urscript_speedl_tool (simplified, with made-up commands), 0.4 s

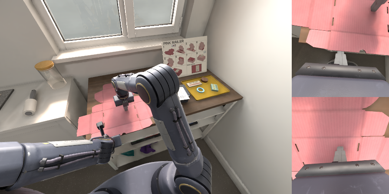R -130 581 437, -1 100 0, 93 0 37, 0. L -180 588 234, -14 86 49, 95 -2 31, 0. Base. Head -18 47. Camera 1355, 0 73 68, 100 0 0

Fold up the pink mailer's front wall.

right: speedl(in_tool([-0.001, -0.002, 0.000, 0.00, 0.00, 0.00]), a=5)
right: rq_move(255)
left: speedl(in_tool([0.117, 0.004, -0.058, -0.45, -0.31, -0.22]), a=5)
left: rq_move(254)
set_base([0.000, 0.000, 0.000])
set_head([0.00, 0.00])
